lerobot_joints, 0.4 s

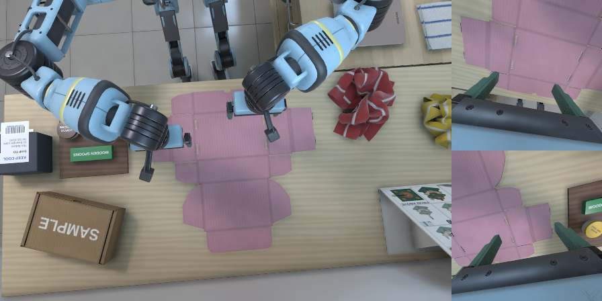R joints 132 28 -85 83 -81 102 -116, 562 -152 124, 1 0 -100, -12 -99 0, 110. L joints 139 23 -92 88 -73 95 -123, 527 88 125, -1 -1 -100, -14 -99 1, 110. Torso joints 364. Base. Camera 695 -34 860, -12 4 -99, 21 98 2
{"right_j1.pos": 132.5, "right_j2.pos": 28.4, "right_j3.pos": -84.8, "right_j4.pos": 83.5, "right_j5.pos": -80.7, "right_j6.pos": 102.1, "right_j7.pos": -116.4, "right_grip.pos": 100, "left_j1.pos": 138.6, "left_j2.pos": 23.0, "left_j3.pos": -92.3, "left_j4.pos": 87.7, "left_j5.pos": -72.7, "left_j6.pos": 95.4, "left_j7.pos": -122.6, "left_grip.pos": 100, "t1.pos": 363.9, "forward.pos": 0.0, "left.pos": 0.0, "turn_left.pos": 0.0}

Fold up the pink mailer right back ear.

{"right_j1.pos": 132.2, "right_j2.pos": 28.4, "right_j3.pos": -84.9, "right_j4.pos": 82.9, "right_j5.pos": -81.0, "right_j6.pos": 102.0, "right_j7.pos": -116.9, "right_grip.pos": 64, "left_j1.pos": 138.3, "left_j2.pos": 22.7, "left_j3.pos": -92.4, "left_j4.pos": 87.5, "left_j5.pos": -72.9, "left_j6.pos": 95.1, "left_j7.pos": -122.6, "left_grip.pos": 100, "t1.pos": 363.8, "forward.pos": 0.0, "left.pos": 0.0, "turn_left.pos": 0.0}
